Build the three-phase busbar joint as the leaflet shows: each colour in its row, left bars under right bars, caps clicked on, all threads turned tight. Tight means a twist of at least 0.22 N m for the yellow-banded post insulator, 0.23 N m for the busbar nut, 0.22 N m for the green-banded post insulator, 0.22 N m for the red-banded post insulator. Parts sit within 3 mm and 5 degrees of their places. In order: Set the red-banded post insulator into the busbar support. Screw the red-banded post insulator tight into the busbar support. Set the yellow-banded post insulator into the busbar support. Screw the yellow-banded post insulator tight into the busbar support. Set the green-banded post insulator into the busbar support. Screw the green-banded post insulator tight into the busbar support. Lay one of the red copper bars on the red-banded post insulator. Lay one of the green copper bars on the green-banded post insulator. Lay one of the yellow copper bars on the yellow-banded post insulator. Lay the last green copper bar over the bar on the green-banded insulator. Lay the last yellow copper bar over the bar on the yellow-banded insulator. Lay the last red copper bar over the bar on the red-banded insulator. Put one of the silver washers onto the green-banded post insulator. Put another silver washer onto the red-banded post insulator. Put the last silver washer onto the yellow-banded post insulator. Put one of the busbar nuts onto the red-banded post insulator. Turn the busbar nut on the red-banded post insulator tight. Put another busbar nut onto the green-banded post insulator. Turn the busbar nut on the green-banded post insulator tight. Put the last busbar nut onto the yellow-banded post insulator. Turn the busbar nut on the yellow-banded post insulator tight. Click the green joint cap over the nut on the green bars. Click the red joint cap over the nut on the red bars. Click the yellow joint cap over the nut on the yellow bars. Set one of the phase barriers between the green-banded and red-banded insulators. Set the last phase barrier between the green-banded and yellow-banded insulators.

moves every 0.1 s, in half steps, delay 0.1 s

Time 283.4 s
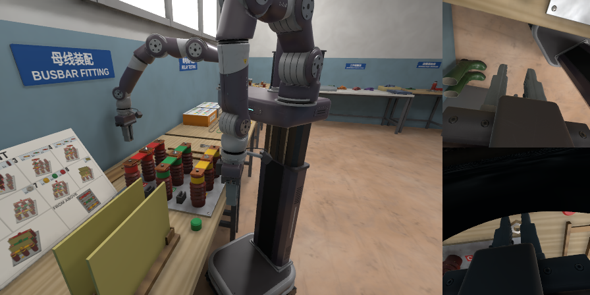C523 R384590493499600500519500598016e431485494 L509594373501600500521500598027e511467376

R535444461500418500500
R535458461500398500500
R535470461500388500500
R536476460501386498500
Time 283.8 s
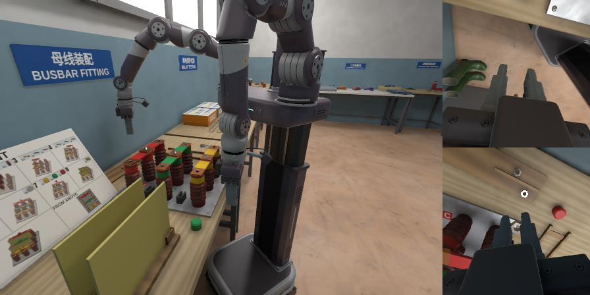C523 R391579485499600500457500590016e436471489 L508594373501600500521500598027e511467376

R538482458501388498500
R538486458500388500500
R538490458500388500500
R538494458500390500500
